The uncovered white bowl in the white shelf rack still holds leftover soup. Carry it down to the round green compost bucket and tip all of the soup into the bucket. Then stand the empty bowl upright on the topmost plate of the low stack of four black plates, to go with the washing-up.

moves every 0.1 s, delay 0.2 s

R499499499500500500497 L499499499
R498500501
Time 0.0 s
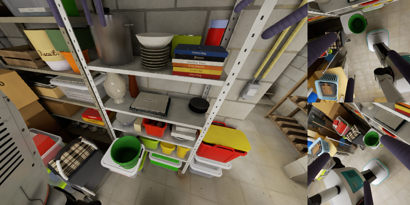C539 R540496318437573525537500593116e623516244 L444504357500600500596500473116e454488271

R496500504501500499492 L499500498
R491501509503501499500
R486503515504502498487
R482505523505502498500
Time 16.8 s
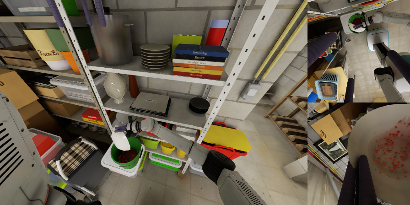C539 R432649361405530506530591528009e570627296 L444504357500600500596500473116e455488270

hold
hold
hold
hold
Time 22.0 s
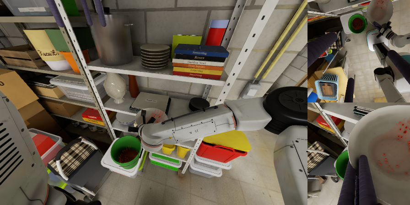C539 R479626352468564570560457567009e588547301 L444504357500600500596500473116e455488271

R558488517502517497500
R557490519502516498500
R555492522501515498500
R552493527501513499500
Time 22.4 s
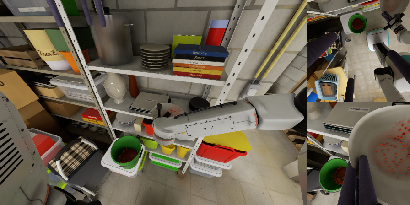C539 R503621361488563577572452550009e597540294 L444504357500600500596500473116e455488271

R548495532501511499500
R542497537501508498500
R538498540500505498500
R535500542501503498500
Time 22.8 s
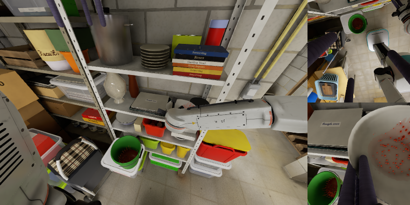C539 R525619374502563578580453536009e606540289 L444504357500600500596500473116e455488271

R534500543501502498500
R535501541
R538501538501501498500
R542502533
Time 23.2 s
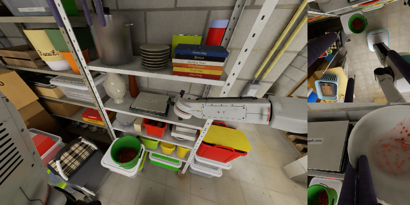C539 R540620393505563577581453534009e610545288 L444504357500600500596500473116e455488270

R543502528
R539502521
R531501514
R521499508501501498500
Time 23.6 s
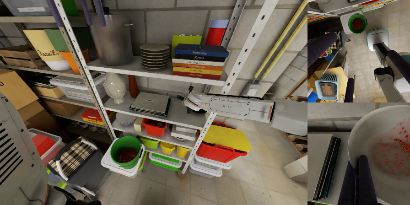C539 R558622408505563577582453533009e614551287 L444504357500600500596500473116e454488270

R512498504
R505497501
hold
R500497499502500498500
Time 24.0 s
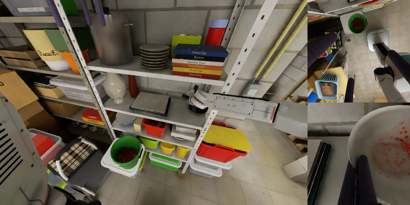C539 R566623412506563577582452532009e617553286 L444504357500600500596500473116e454487270

hold
R500498498501500498500
hold
hold
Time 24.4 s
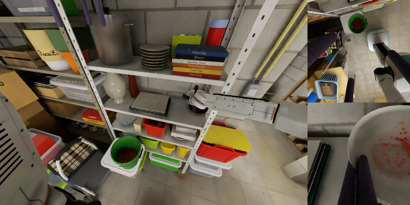C539 R566623412507562578582452532009e617553286 L444504357500600500596500473116e454487270

hold
hold
hold
hold
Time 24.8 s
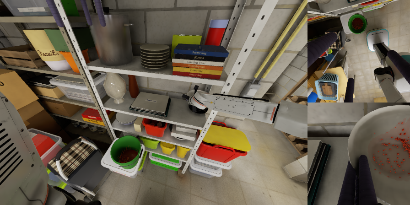C539 R566623412507562578581451532009e617553286 L444504357500600500596500473116e454487270

hold
hold
hold
R499497498501500498500
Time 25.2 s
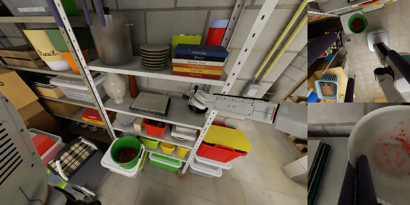C539 R566623412507562578581451532009e617553286 L444504357500600500596500473116e454487270

hold
hold
hold
hold
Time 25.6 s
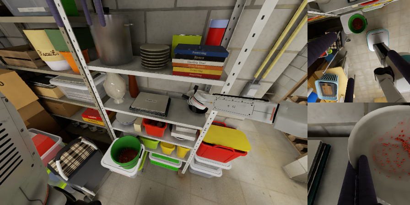C539 R566623412507562578581451532009e617553286 L444504357500600500596500473116e454487270

hold
hold
hold
R500499499
